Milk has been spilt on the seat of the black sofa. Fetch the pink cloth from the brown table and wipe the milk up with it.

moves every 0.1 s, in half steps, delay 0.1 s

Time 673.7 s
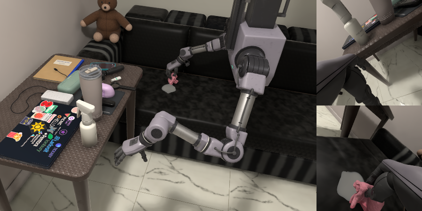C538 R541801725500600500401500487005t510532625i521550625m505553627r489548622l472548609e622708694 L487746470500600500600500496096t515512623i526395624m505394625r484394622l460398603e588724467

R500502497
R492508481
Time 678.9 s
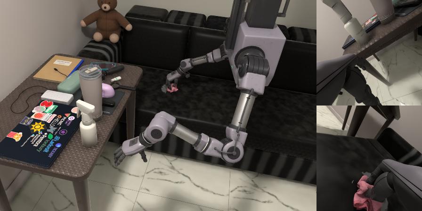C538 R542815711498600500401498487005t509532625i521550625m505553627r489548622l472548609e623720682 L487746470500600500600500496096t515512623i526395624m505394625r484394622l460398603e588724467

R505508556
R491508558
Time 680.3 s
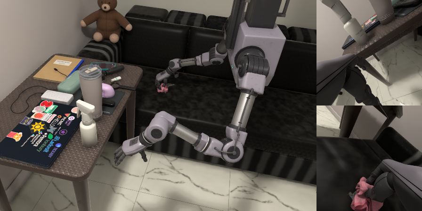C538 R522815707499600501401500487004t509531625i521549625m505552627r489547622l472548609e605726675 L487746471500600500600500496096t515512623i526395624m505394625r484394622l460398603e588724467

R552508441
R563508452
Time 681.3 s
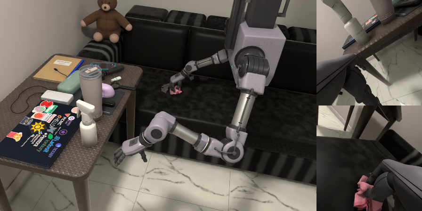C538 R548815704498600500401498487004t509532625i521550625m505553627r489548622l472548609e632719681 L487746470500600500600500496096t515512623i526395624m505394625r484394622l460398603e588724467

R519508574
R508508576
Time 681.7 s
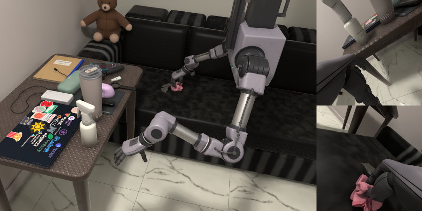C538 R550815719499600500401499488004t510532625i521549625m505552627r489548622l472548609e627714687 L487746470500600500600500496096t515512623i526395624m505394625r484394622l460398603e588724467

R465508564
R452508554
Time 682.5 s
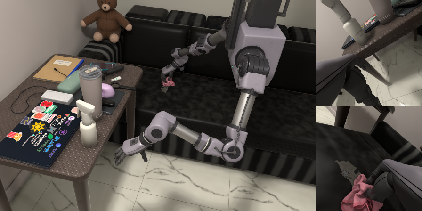C538 R532815732499600500401499488004t509531625i521549625m505552627r489547622l472548609e584712685 L487746471500600500600500496096t515512623i526395624m505394625r484394622l460398603e588724467

hold
hold
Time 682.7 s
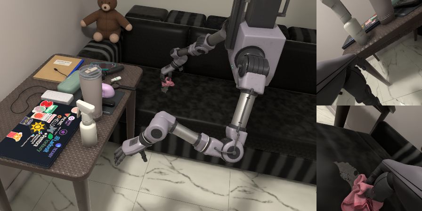C538 R531815732499600501401500488004t509531625i521549625m505552627r489547622l472548609e583712684 L487746471500600500600500496096t515512623i526395624m505394625r484394622l460398603e588724467

hold
hold
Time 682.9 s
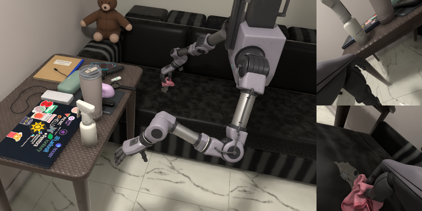C538 R531815732499600501401499488004t509531625i521549625m505552627r489547622l472548609e583712684 L487746471500600500600500496096t515512623i526395624m505394625r484394622l460398603e588724467

R485508486500508500500e526520492
R470508480498516499500e539532484
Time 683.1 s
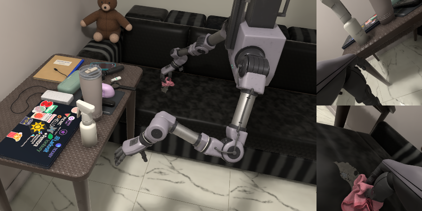C538 R531815732500600501401500488004t509531625i521549625m505552627r489547622l472548609e583712684 L487746471500600500600500496096t515512623i526395624m505394625r484394622l460398603e588724467

R460508467499520502500
R456508455499520502500
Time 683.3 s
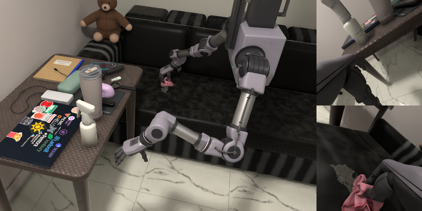C538 R528815731501600501400501494004t509531625i521549625m505552626r489547622l472548609e587715683 L487746471500600500600500496096t515512623i526395624m505394625r484394622l460398603e588723467

R456508442499520502500
R462508431498518503500
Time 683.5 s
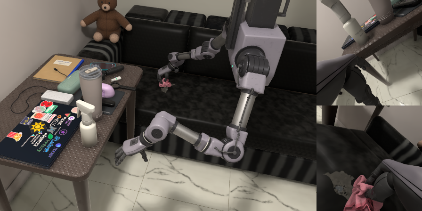C538 R524815727501600501400501501004t509531625i521549625m505552627r489547622l472548609e592719681 L487746471500600500600500496096t515512623i526395624m505394625r484394622l460398603e588724467

R473508422498512503500
R488508419
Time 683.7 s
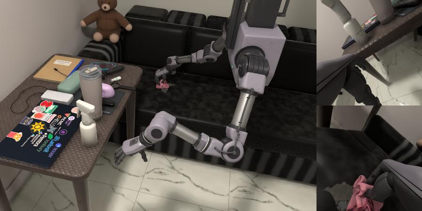C538 R520815721500600501400500507004t509531625i521549625m505552627r489547622l472548609e596723677 L487746471500600500600500496096t515512623i526395624m505394625r484394622l460398603e588724467

R503508420
R514508421
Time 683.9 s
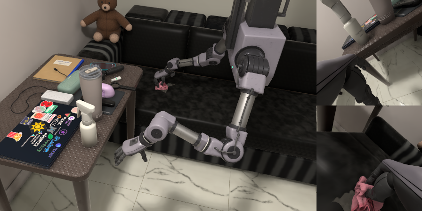C538 R519815714500600501400500508004t508531625i521549625m505552627r489548622l472548609e600726674 L487746471500600500600500496096t515512623i526395624m505394625r484394622l460398603e588724467

R529510424
R543510432
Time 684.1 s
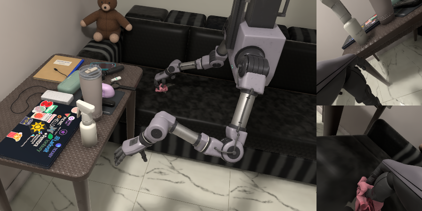C538 R520814707499600501400499508004t508531625i521549625m505552627r489548622l472548609e606728671 L487746471500600500600500496096t515512623i526395624m505394625r484394622l460398603e588724467

R558510443
R569510454
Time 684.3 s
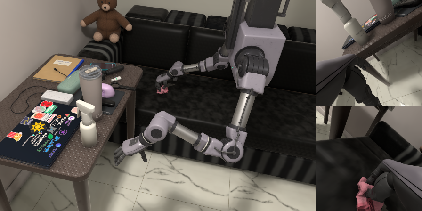C538 R523815701499600501400499508004t509532625i521549625m505553627r489548622l472548609e612730669 L486746471500600500600500496096t515512623i526395624m505394625r484394622l460398603e588724467

R575510474
R578510493
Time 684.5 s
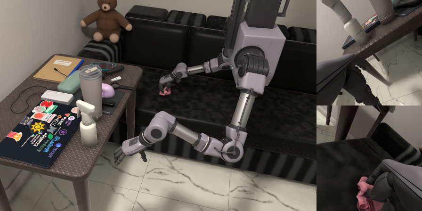C538 R529814697499600501400499508004t509532625i521549625m505553627r489548622l472548609e619730668 L486746470500600500600500496096t515512623i526395624m505394625r484394622l460398603e588724467

R571510516
R562510534
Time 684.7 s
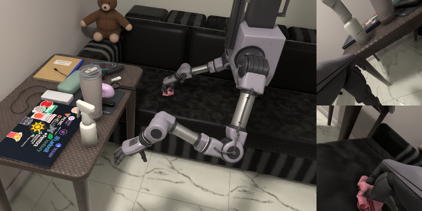C538 R536815697498600501400498508004t509532625i521549625m505553627r489548622l472548609e626728669 L486746470500600500600500496096t515512623i526395624m505394625r484394622l460398603e588724467

R544510548
R526510555500502497500
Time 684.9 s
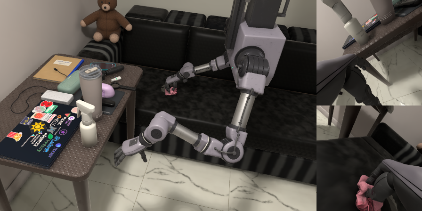C538 R540814701498600501400498508004t509532625i521549625m505553627r489548622l472548609e629726672 L487746470500600500600500496096t515512623i526395624m505394625r484394622l460398603e588724467

R505510556
R489508552
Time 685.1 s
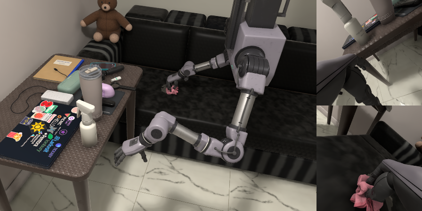C538 R541815706499600500400499508004t509531625i521549625m505552627r489548622l472548609e629724675 L487746470500600500600500496096t515512623i526395624m505394625r484394622l460398603e588724467

R472508544
R459508534
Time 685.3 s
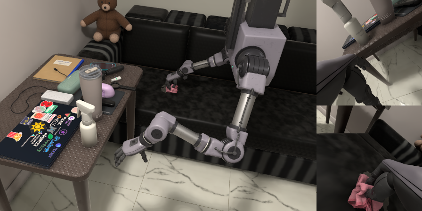C538 R540815711499600500400499509004t509531625i521549625m505552626r489547622l472548609e626723677 L487746470500600500600500496096t515512623i526395624m505394625r484394622l460398603e588724467

R449508524
R441508518
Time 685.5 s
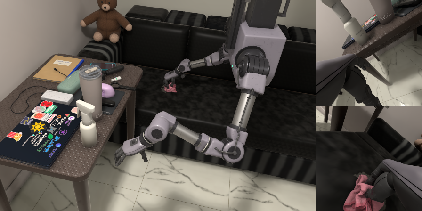C538 R536815714500600500400500509004t509531625i521549625m505552626r489547622l472548609e621723678 L487746470500600500600500496096t515512623i526395624m505394625r484394622l460398603e588724467

R439508514
R440502510
